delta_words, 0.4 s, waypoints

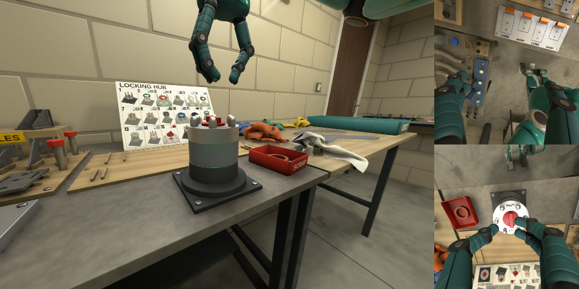R 11 -56 283, 0 100 0, -88 0 -47, 26, tips 0 -22 145, 12 21 146, -12 21 146. L -460 -245 -172, 0 100 0, 77 0 64, 126, tips 0 75 145, 12 -74 147, -12 -74 147. Base. Head -40 15. Camera 1018, 0 26 97, 100 0 0

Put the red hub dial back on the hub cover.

R right 31 up 39 near 17 tipaway 0 close 1t500499500i500500500m500499500 L right 0 B500500500
